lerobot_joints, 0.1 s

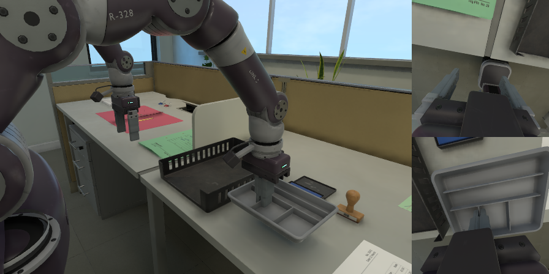R joints 3 30 36 71 1 39 -4, 528 -209 834, 8 1 -100, 0 -100 -1, 4. L joints 12 16 19 108 0 36 -12, 407 262 896, 0 0 -100, 0 -100 0, 94. Torso joints 636. Camera 101 -525 1178, 59 73 -35, 78 -63 0
{"right_j1.pos": 2.7, "right_j2.pos": 29.8, "right_j3.pos": 35.7, "right_j4.pos": 71.1, "right_j5.pos": 1.0, "right_j6.pos": 38.6, "right_j7.pos": -3.7, "right_grip.pos": 4, "left_j1.pos": 12.1, "left_j2.pos": 16.4, "left_j3.pos": 19.4, "left_j4.pos": 108.2, "left_j5.pos": 0.4, "left_j6.pos": 35.9, "left_j7.pos": -12.4, "left_grip.pos": 100, "t1.pos": 635.8}

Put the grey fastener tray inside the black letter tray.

{"right_j1.pos": 2.7, "right_j2.pos": 28.2, "right_j3.pos": 34.6, "right_j4.pos": 71.5, "right_j5.pos": 0.8, "right_j6.pos": 41.0, "right_j7.pos": -3.6, "right_grip.pos": 0, "left_j1.pos": 12.1, "left_j2.pos": 16.5, "left_j3.pos": 19.4, "left_j4.pos": 108.2, "left_j5.pos": 0.4, "left_j6.pos": 35.9, "left_j7.pos": -12.4, "left_grip.pos": 100, "t1.pos": 635.8}
